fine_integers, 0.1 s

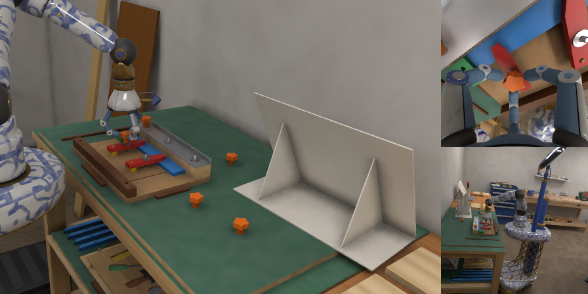R 434 68 76, 1 -1 -100, -88 -48 0, 37, tips 0 -29 132, 23 12 132, -22 11 132. Base. Camera -132 -1052 593, 59 71 -39, 79 -61 8
43434,6830,7561,26934,-16049,297,3671,0,-2860,13168,2292,1177,13183,-2220,1083,13214,0,0,0

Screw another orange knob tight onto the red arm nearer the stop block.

43570,6835,7620,29053,-11798,105,4437,0,-3051,13172,2553,1397,13183,-2677,1510,13215,2,10,0
